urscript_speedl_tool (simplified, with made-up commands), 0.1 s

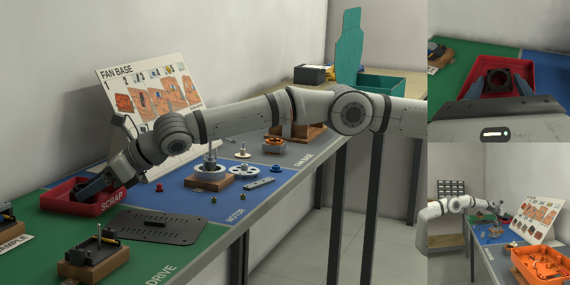R -257 467 1316, -81 58 6, 8 0 100, 67. Camera 498, 1 26 97, 100 -2 0

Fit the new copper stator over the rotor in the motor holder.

speedl(in_tool([0.000, 0.000, 0.000, 0.00, 0.00, 0.00]), a=5)
rq_move(99)
